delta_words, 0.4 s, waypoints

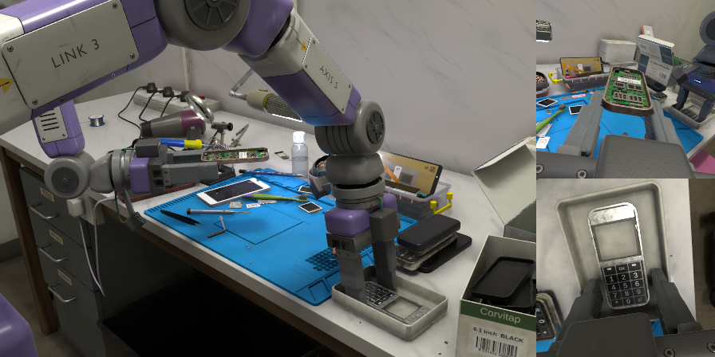R 118 444 683, 11 98 -13, -74 0 -67, 55. L -109 326 877, 100 0 4, 4 0 -100, 47. Camera 463, -2 37 93, 100 5 0

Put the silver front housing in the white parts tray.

R left 5 up 38 away 6 tipaway 1 cw 1 tipleft 1 L right 0 tipaway 0 close 10
